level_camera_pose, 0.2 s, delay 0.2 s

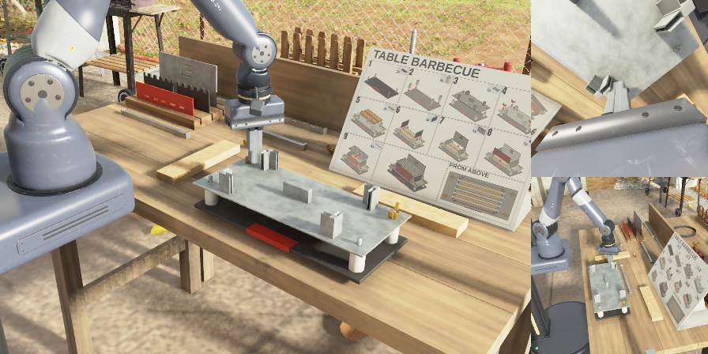R -15 489 1065, 0 100 0, -93 1 -36, 0. Base. Camera 582, 1 45 89, 100 -2 0
R496622516500600500407501464000 B500500500

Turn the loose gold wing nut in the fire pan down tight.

R488622521500600500407500464000
